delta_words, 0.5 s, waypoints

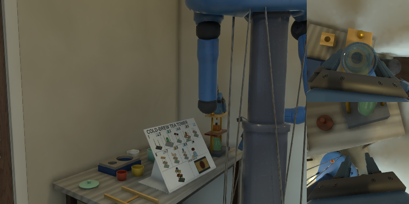R 519 436 1559, -23 89 39, 65 -16 74, 44. L 412 251 1759, 29 87 41, 83 -1 -56, 90. Base. Camera 531, 0 11 99, 100 0 0

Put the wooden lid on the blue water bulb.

R left 30 up 5 away 5 tipnear 1 ccw 4 tipleft 1 L left 6 up 21 near 9 tipaway 0 open 4 B500500500
